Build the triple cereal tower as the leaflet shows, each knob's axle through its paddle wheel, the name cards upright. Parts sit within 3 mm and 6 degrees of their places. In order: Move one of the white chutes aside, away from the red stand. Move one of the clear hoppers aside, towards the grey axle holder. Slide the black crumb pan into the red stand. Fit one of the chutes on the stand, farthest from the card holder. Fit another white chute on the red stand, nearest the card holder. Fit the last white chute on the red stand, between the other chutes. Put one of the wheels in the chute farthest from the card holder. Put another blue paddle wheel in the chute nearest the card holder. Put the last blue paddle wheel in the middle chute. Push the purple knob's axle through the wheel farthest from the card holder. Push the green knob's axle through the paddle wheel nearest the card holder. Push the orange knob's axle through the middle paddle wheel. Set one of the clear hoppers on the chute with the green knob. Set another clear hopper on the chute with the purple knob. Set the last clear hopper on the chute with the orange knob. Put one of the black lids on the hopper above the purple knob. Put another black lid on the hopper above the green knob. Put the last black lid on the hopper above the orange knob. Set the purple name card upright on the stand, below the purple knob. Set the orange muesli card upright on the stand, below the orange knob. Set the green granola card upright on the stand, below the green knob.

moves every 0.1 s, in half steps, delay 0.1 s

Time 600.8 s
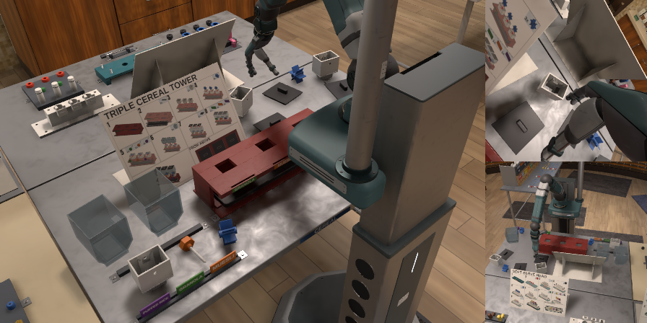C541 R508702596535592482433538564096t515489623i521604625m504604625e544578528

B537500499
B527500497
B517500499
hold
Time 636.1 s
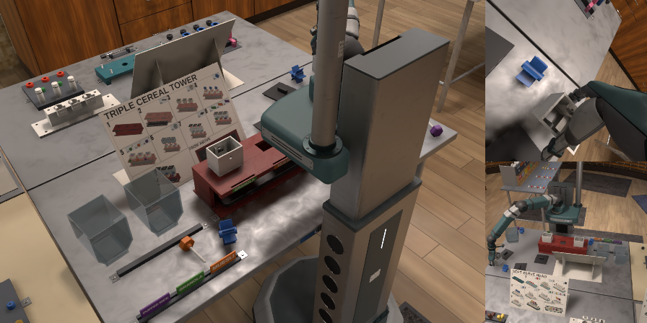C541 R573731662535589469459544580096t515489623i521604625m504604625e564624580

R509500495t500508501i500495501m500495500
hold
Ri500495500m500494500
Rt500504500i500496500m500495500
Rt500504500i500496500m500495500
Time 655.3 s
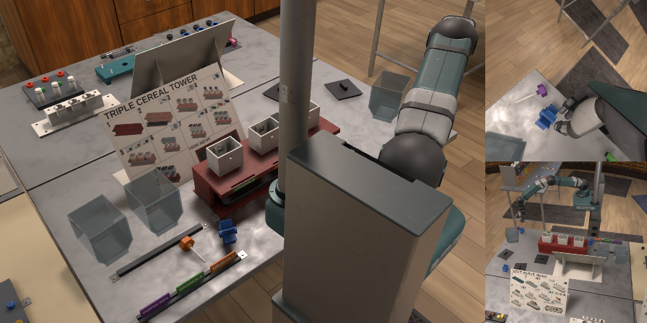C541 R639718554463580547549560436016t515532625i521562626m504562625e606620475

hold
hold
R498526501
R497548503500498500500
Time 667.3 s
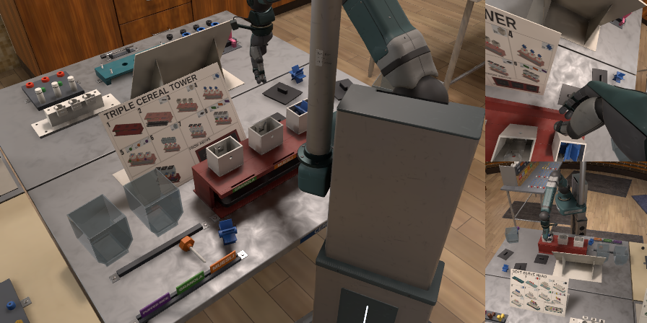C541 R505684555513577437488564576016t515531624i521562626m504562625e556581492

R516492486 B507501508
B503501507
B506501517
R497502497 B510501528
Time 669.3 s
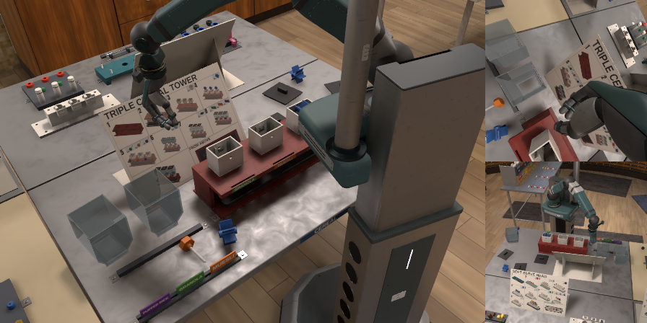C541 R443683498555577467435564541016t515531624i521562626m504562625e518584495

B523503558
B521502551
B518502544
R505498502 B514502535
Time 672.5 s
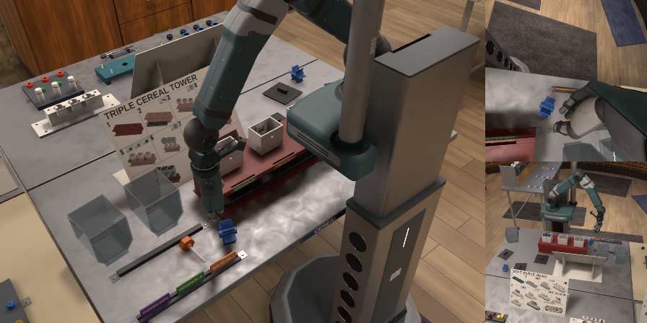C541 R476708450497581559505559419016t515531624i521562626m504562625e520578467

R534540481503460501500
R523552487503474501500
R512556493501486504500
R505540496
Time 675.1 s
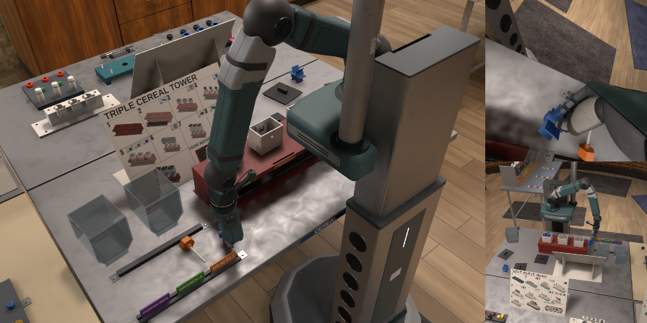C541 R481735449483581557524559423005t516537625i521557626m504557625e510595457

Rt500505500i500494500m500495500
Rt500503499i500497499m500500499
Rt500507497i500496498m500499499
R502498499t501511496i499495497m500498498
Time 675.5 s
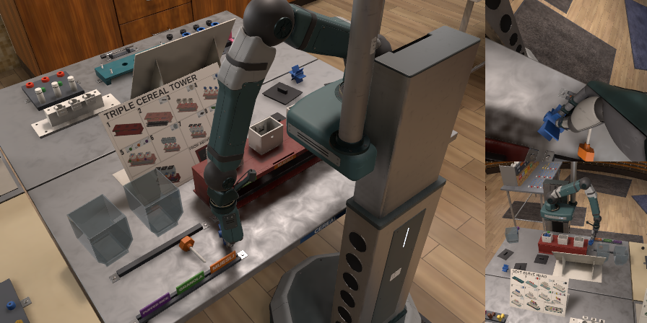C541 R481735449483581557524559423001t515538625i521553626m504554626e510595457

R502484499t501510496
R502468499t501510497i499493498m500496499
R501458497
R501462497t501509497i500492497m501496498
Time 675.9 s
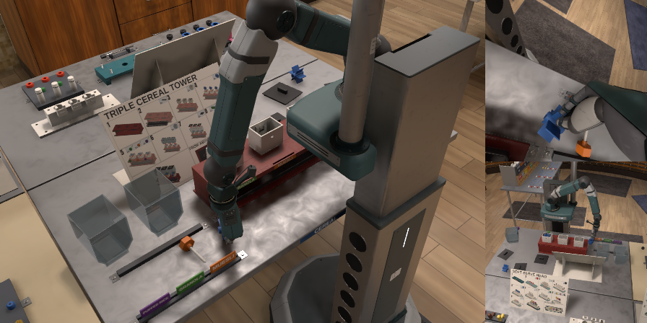C541 R481731450483581557524559423000t515540624i521554626m504554626e512592458

R501478497
R502492499
hold
hold
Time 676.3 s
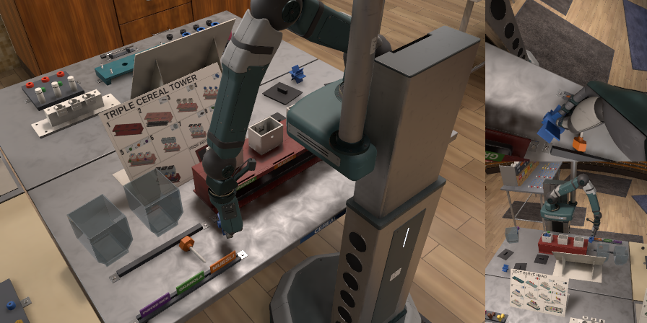C541 R481726450483581557524559423000t516540624i522553626m505554625e514588460

R510468492501508504500
R515432488498516507500
R516402503497528510500
R513394523497540510500
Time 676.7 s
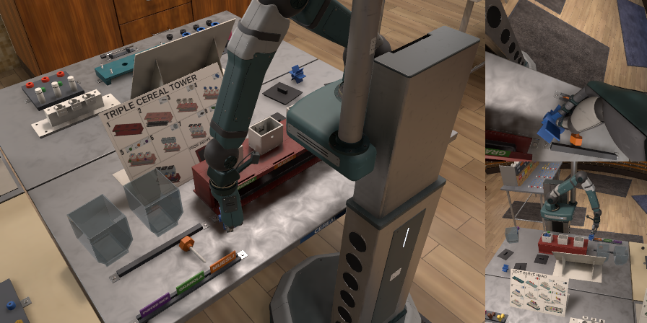C541 R482717449485581556517558420000t516540624i522553626m505554625e518583462

R503394548496550508500
R494402566496554508500
R490412576496558508500
R489418579498558505500
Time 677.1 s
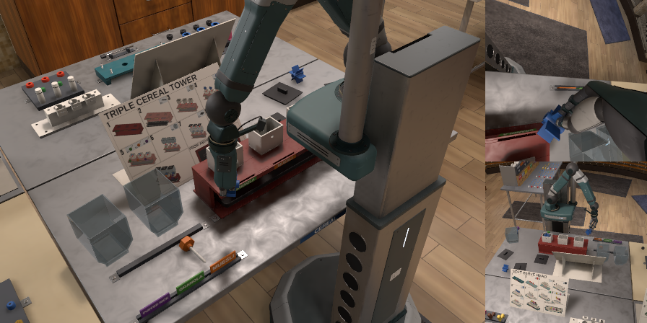C541 R482696460500584555485554417000t516540624i522553625m505554625e531567475

R487430580498558505500
R484442583498558507500
R479458587498558507500
R477470587498558507500
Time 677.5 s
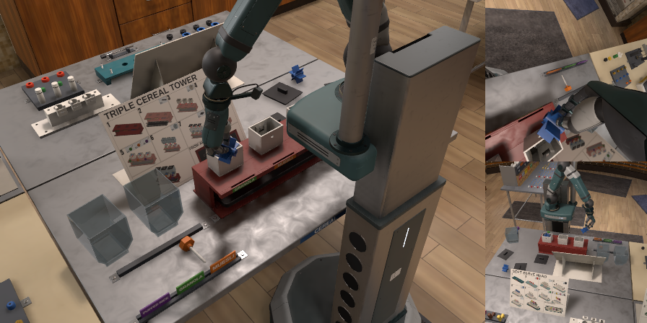C541 R480682478518586547451549428000t516540624i522553625m505554625e542559488

R480486578498550505500
R484500561500540504500
R489524538501526504500
R494546519503516503500
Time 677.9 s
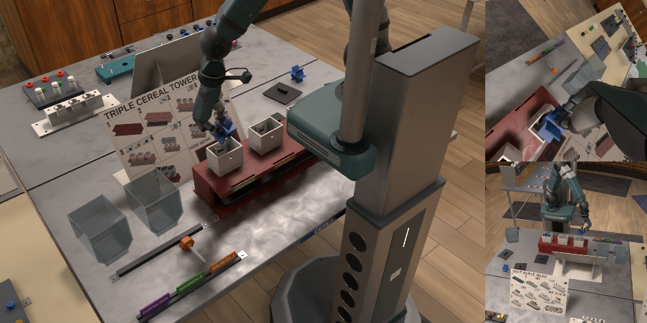C541 R476680493529589536428545447000t516540624i522553625m505554625e545558495

R499556503
R500552494503502501500
R502534489
hold
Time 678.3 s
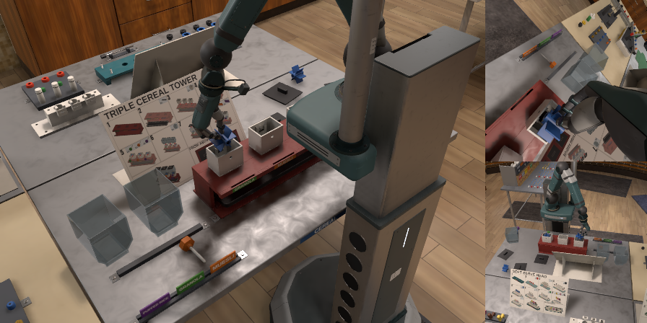C541 R475690496530589535426545450000t516540624i522553625m505554625e537561495

hold
hold
hold
R503504486
R504508488
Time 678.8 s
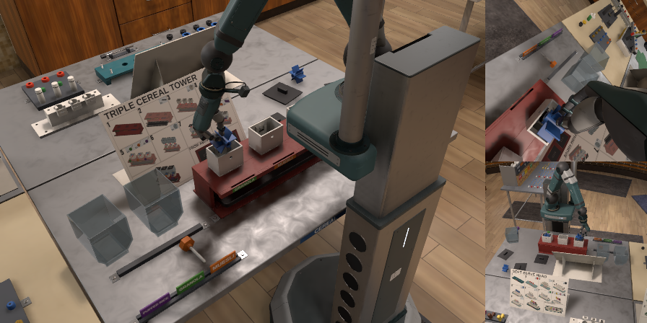C541 R475691496530589535426545450000t516540624i522553625m505554625e536561495

R504514488
R504518488
R503516486
R503512486
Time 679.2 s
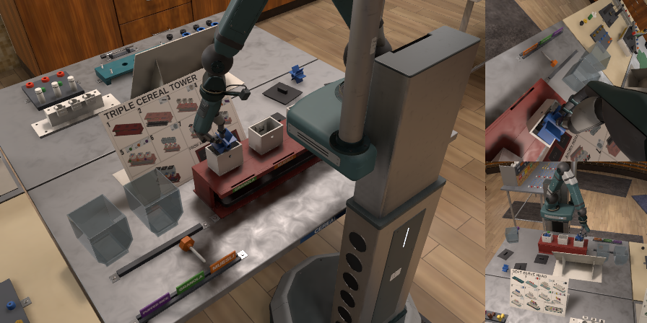C541 R475693496530589535426545450000t516540624i522553626m505553625e534562495

hold
R505508485t501510497m500499500
R505510485
R503512486504502499500
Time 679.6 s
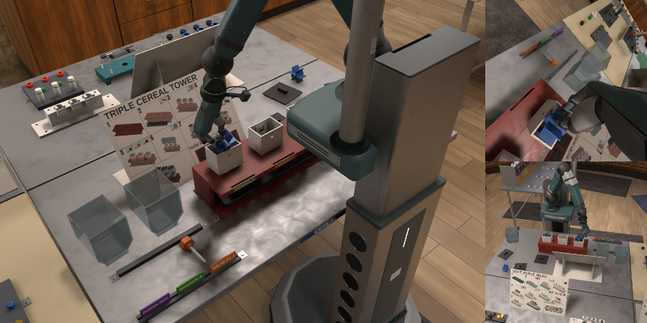C541 R476694496530589535426544450000t516539624i522553625m505553625e534563495

R502514489502502495500
R499516492505500490500
R495518493504500482500
R492518496504502477500
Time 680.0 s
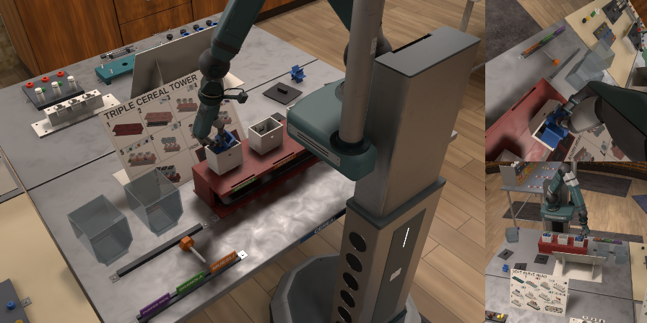C541 R475696496534587535428548450000t517540624i522554626m505553625e531564495

R495524498504502482500
R499528498
R502518495
hold
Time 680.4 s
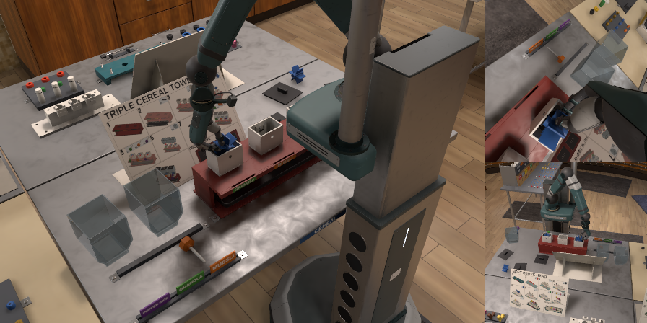C541 R474700496544583535433556451000t517540624i522554626m505554625e524568495

hold
hold
R500492496
R500484496
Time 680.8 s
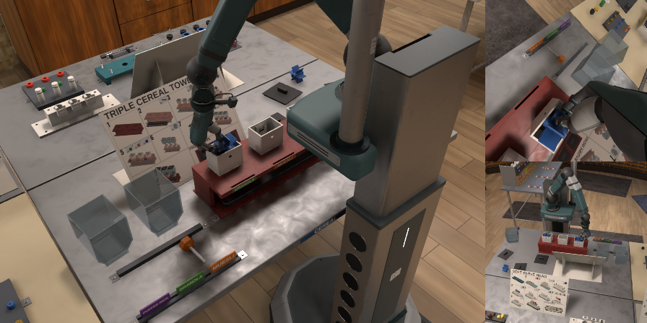C541 R475700496544583535433556451000t517540624i522554626m505554625e523569495

R500478496
R502480495
R502488495
R502496495
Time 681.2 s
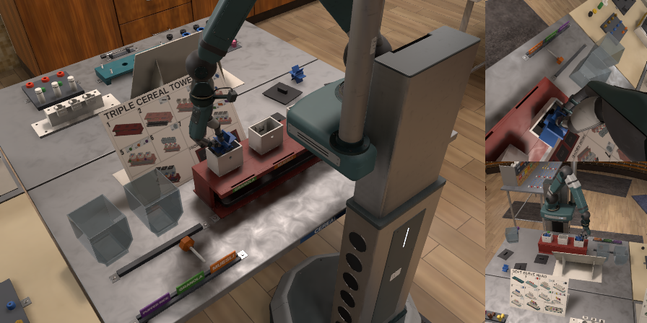C541 R474696496543583535433556451000t517540624i522554626m505554625e526567495

hold
Rt499510497m500497499
hold
hold
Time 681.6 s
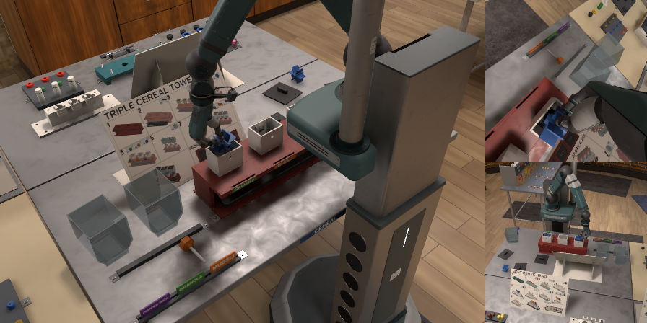C541 R474695496543583535433556451000t516540625i522553626m505554626e527566495

R499502496502502495500
R497504497503506490500
R495504498503508486500
R496504500503510486500
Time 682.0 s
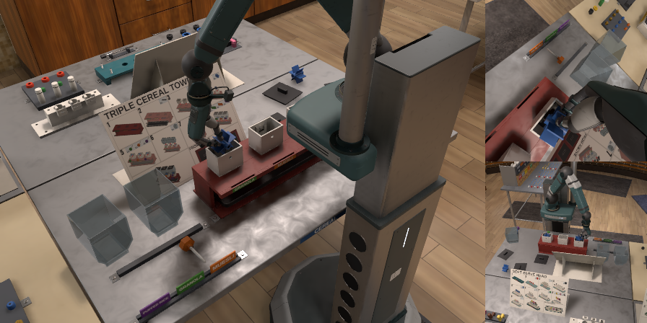C541 R474696496548581534434559453000t516540625i522553626m505554626e525567495

R498502501504510488500
R498502501502508489500
R496504501502508489500
R496506501502508489500
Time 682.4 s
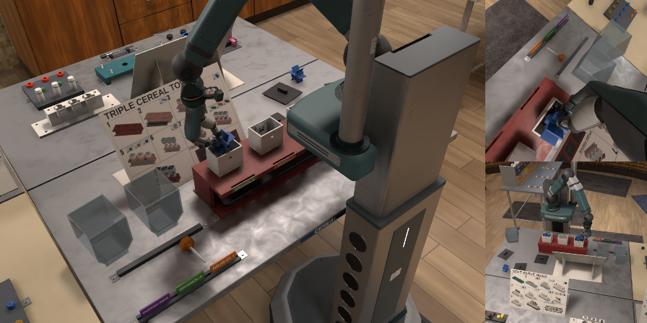C541 R473696496557576531437565458000t516540625i522553625m505554626e521570495

R499510503
R501516502
R503516501
R502512499
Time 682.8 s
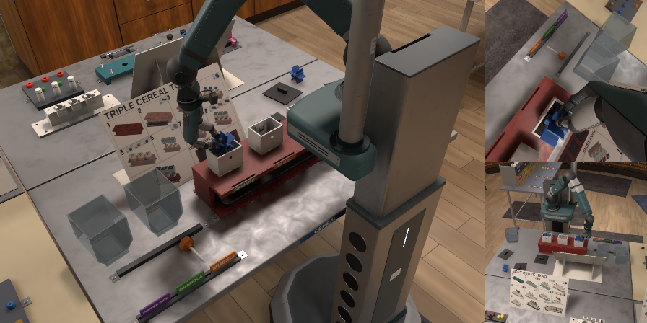C541 R473698496561573530439568460000t516540625i522553626m505554626e518573495

R504508499502500499500
hold
R503504501
R503508501
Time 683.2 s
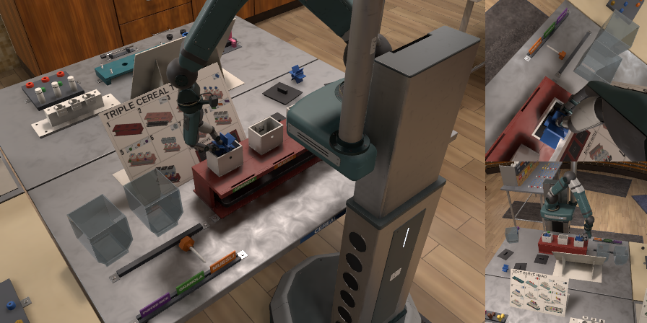C541 R473699496562573530439568460000t516540625i522554626m505554626e517574495

R501512502502500495500
R499514503501500487500
R496518506501500480500
R496522506502502478500
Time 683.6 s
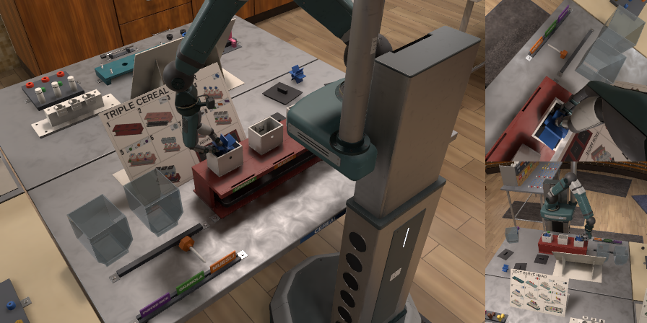C541 R473700496566569530443572460000t517539625i522554626m505550624e514576495

R500520506502502482500
R504516505501500491500
R507514506
R507514506
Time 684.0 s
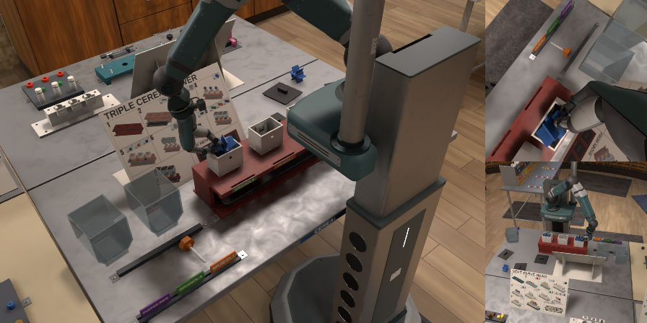C541 R472701496571564530448576461000t518537626i521552625m505546623e510580495

hold
R506504504
R505494502
R505486502
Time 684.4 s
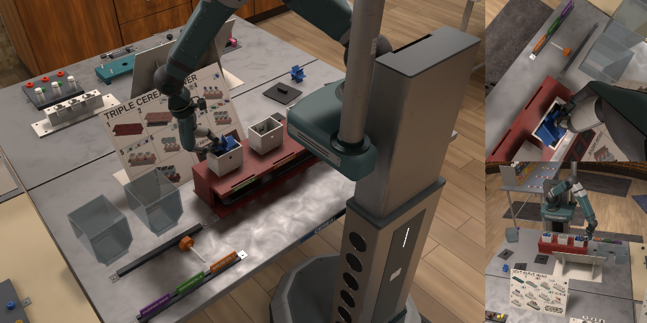C541 R472700496571564530449576460000t518537625i522552625m505548623e510580495

R503482501t499511496m500500499
R503486501
Rt500509497m500495498
hold
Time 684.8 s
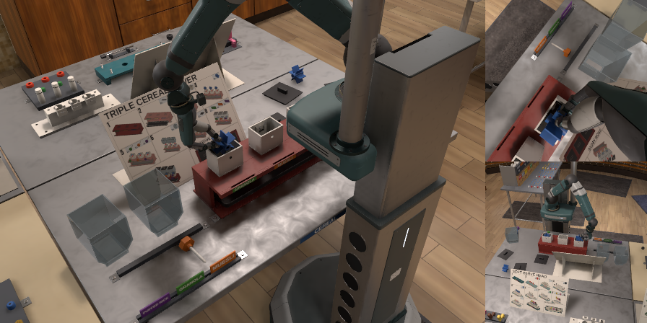C541 R473697496572563530449577461000t517538625i522553625m505552624e512578495

hold
hold
R506502500500496500500
R510504503500494500500
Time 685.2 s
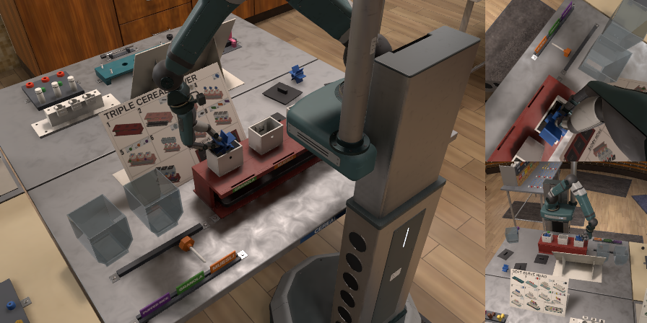C541 R473697496572563530449577461000t517538625i522552625m504551624e512578495

R508510504
R505516502500498500500
R503516501
R502512499
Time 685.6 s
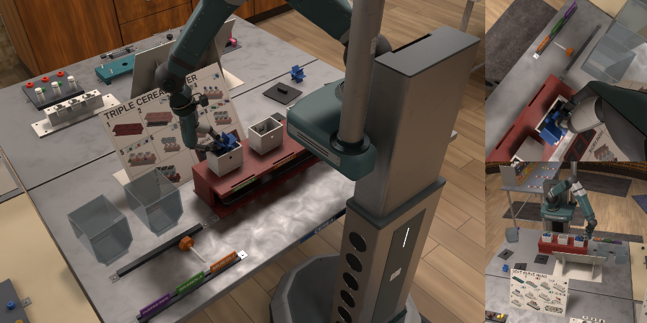C541 R474699497571563531451576459000t517538625i522552625m504550624e511579495

R504508499
Rt501510497m500498498
R504506500m500500499
R503510501
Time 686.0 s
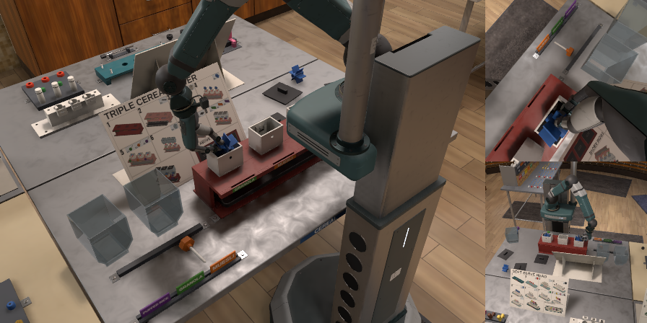C541 R474700496571563532450576459000t518537625i522552625m505548623e511579495

R503514501502500493500
R500518500501500485500
R500524500502500478500
R503526501502502476500t497513495m500506502
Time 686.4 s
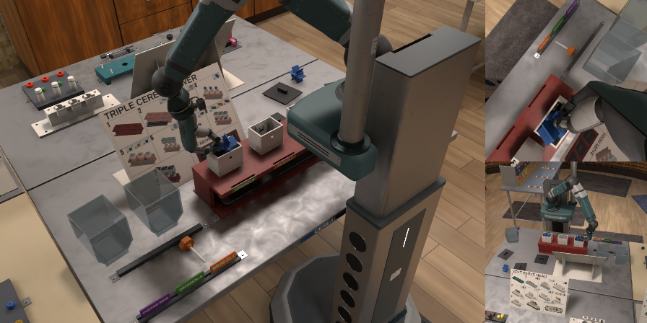C541 R473701496574559532454579459000t519535626i521551625m505544621e509581495

R504526500501502480500
hold
R510522503
hold
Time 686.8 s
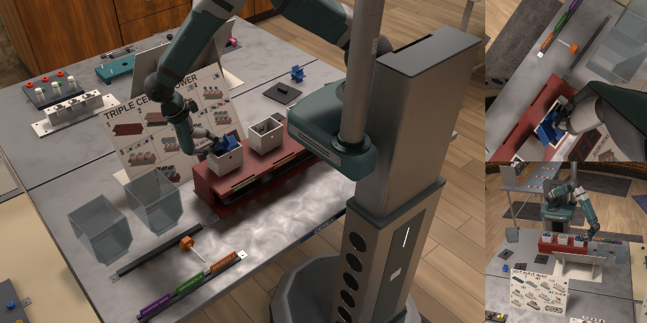C541 R472701496578554532460582459000t520532626i521548624m505539618e505586494

R509520501
R509512501
R509502501
R509494501
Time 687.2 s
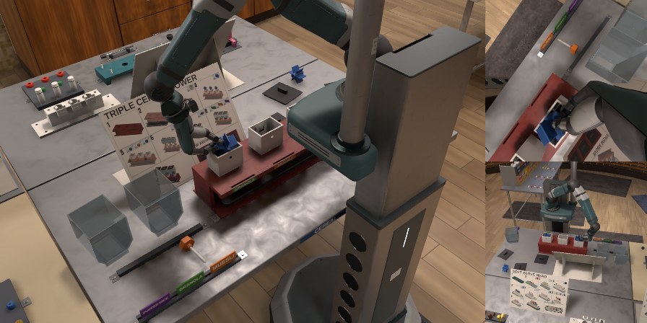C541 R472701496578554532461582459000t520533626i521549624m505541618e505586495

R508488499
R508492497
Rt499512497m500499500
hold
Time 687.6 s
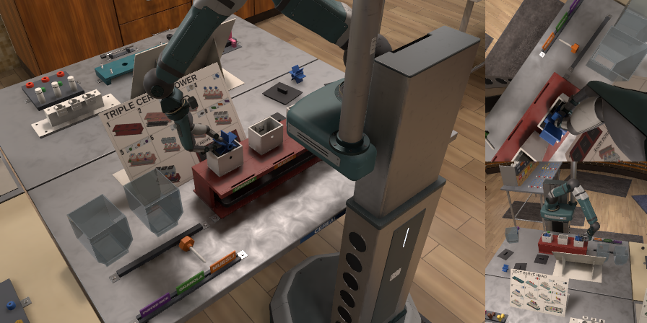C541 R473699497579552532462583459000t517537625i521551624m505551623e506585495

Ri499496499m500495498
hold
R501500497
R501498497501500502500
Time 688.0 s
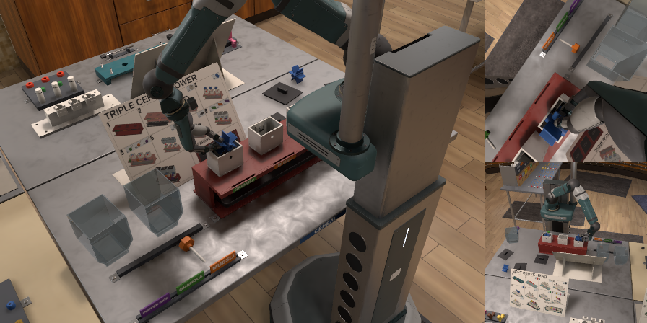C541 R473699497580551532462583460000t518537625i521551625m505549623e506585495

R501494497499500509500
R501490497500498513500t501511497
R503488497499498515500
R502498499500500511500
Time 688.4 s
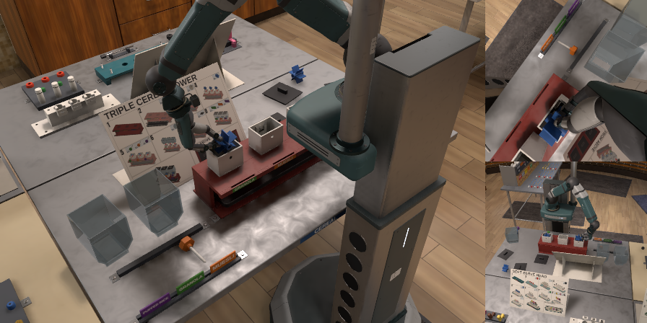C541 R473697496576556532458581459000t518537625i521551625m505549623e508582495

R500510500500500506500
R501516502
R502514499
R504510499
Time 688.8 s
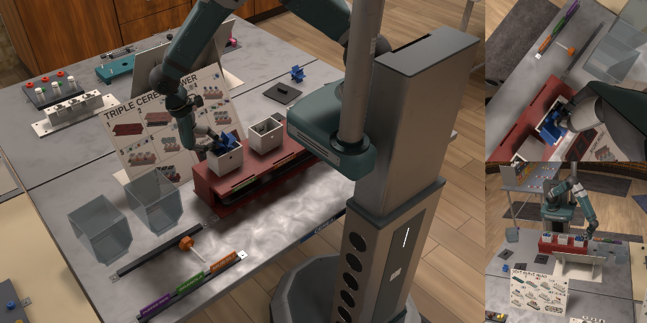C541 R473699496574559532455579459000t519537626i521551625m505549623e509581495

hold
R504504499
R504506499
R502510499500500496500
